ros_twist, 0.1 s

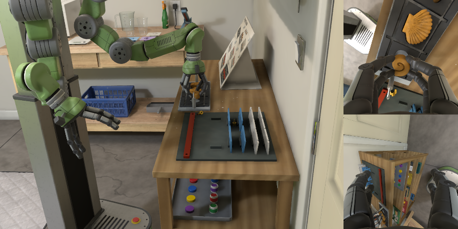R 335 -313 129, 56 22 -80, -73 -32 -60, 126, tips 18 -74 147, 18 74 147, -18 74 147, -18 -74 147. L 425 285 52, -1 0 -100, 77 64 -1, 21, tips 19 17 145, 18 -20 145, -18 -20 146, -18 22 146. Base. Camera 947 -1101 640, -38 82 -42, 92 39 -6

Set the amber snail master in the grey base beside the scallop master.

right_twist: {linear: {x: 0.000, y: 0.000, z: 0.000}, angular: {x: 0.00, y: 0.00, z: 0.00}}
right_gripper: {position: 0.126}
right_thumb: {thumb_x: 0.000, thumb_y: 0.000, thumb_z: 0.000}
right_index: {index_x: 0.000, index_y: 0.000, index_z: 0.000}
right_middle: {middle_x: 0.000, middle_y: 0.000, middle_z: 0.000}
right_ring: {ring_x: 0.000, ring_y: 0.000, ring_z: 0.000}
left_twist: {linear: {x: -0.004, y: 0.006, z: -0.019}, angular: {x: 0.04, y: -0.02, z: -0.26}}
left_gripper: {position: 0.006}
left_thumb: {thumb_x: 0.000, thumb_y: 0.000, thumb_z: 0.000}
left_index: {index_x: 0.000, index_y: 0.000, index_z: 0.000}
left_middle: {middle_x: 0.000, middle_y: 0.000, middle_z: 0.000}
left_ring: {ring_x: 0.000, ring_y: 0.000, ring_z: 0.000}
cmd_vel: {linear: {x: 0.000, y: 0.000}, angular: {z: 0.00}}
